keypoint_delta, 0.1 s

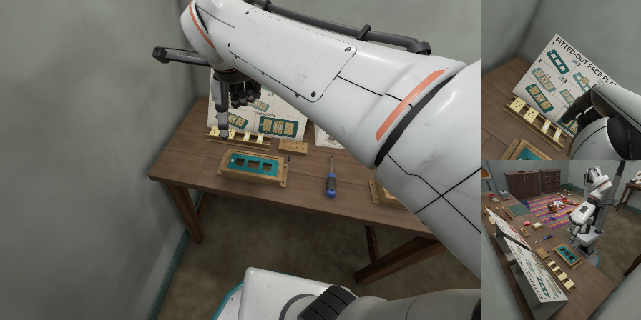R -26 353 474, 0 100 -1, 19 0 98, 82, tips 22 -6 177, 22 134 179, 9 62 106, -14 57 94, -30 55 85. Base. Camera 606, 0 75 66, 100 0 0

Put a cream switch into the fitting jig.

R511535530502500515498499488t500512500i500492499m500500500l500500500 B500500500
